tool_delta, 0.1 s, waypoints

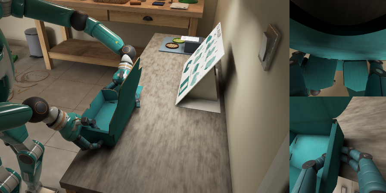R -146 553 544, 63 73 27, -4 37 -93, 9, tips 0 -14 144, 12 13 145, -12 11 144. L -98 551 746, -14 63 -76, 98 -2 -20, 126, tips 0 84 140, 12 -83 142, -12 -83 141. Base. Camera 1383, 1 57 82, 100 -2 0

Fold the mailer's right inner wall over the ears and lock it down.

R497502502500499501491t500516492i500489496m500491497 L500500500500500500500t500500499i500501500m500501501 B501500500
